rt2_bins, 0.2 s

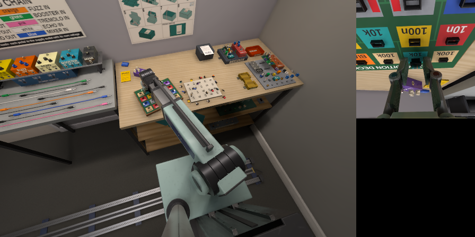R 707 192 53, 41 11 -90, -26 97 0, 27. Base. Camera 18 152 790, 47 -13 -87, -27 -96 0

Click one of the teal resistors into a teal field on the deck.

0 133 130 131 128 128 128 184 128 128 128
